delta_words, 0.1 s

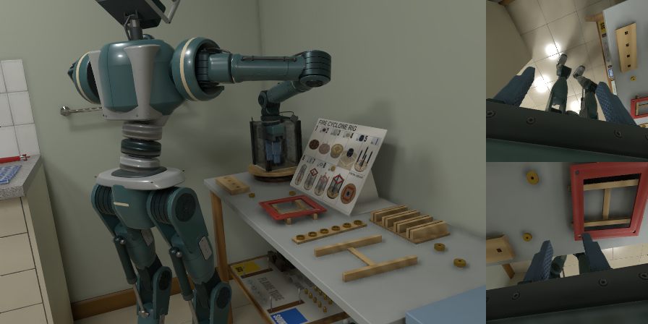R 81 327 1415, 0 100 0, 39 0 -92, 44. L -380 85 1724, 0 100 0, 98 0 -22, 91. Base. Camera 1251, -2 23 97, 100 8 0

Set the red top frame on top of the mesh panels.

R right 2 down 43 near 27 cw 8 L right 0 B500500500
